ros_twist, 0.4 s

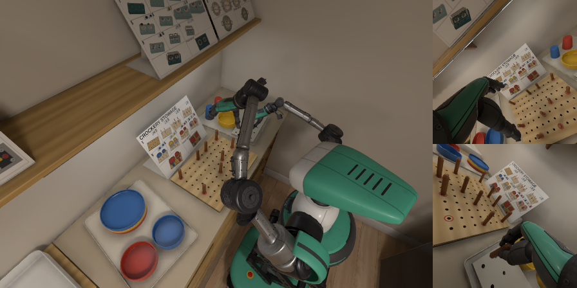R 485 -412 1008, 12 10 -99, 77 62 16, 7, tips 15 38 125, 21 58 126, 2 61 126, -10 40 66, -22 39 60. L 485 -58 1326, 0 0 -100, -100 0 0, 96, tips 15 12 123, 21 -106 124, 4 -106 125, -13 -107 122, -28 -104 102. Base. Camera 190 495 1895, 34 -56 -75, -83 -55 4

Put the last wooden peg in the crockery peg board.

right_twist: {linear: {x: -0.086, y: 0.211, z: 0.010}, angular: {x: 0.00, y: -0.02, z: 0.27}}
right_gripper: {position: 0.000}
right_thumb: {thumb_x: 0.000, thumb_y: 0.000, thumb_z: 0.000}
right_index: {index_x: 0.000, index_y: 0.000, index_z: 0.000}
right_middle: {middle_x: 0.000, middle_y: 0.000, middle_z: 0.000}
right_ring: {ring_x: 0.000, ring_y: 0.000, ring_z: 0.000}
right_little: {little_x: 0.000, little_y: 0.000, little_z: 0.000}
left_twist: {linear: {x: 0.000, y: 0.000, z: 0.000}, angular: {x: 0.00, y: 0.00, z: 0.00}}
left_gripper: {position: 0.096}
left_thumb: {thumb_x: 0.000, thumb_y: 0.000, thumb_z: 0.000}
left_index: {index_x: 0.000, index_y: 0.000, index_z: 0.000}
left_middle: {middle_x: 0.000, middle_y: 0.000, middle_z: 0.000}
left_ring: {ring_x: 0.000, ring_y: 0.000, ring_z: 0.000}
left_little: {little_x: 0.000, little_y: 0.000, little_z: 0.000}
cmd_vel: {linear: {x: 0.000, y: 0.000}, angular: {z: 0.000}}
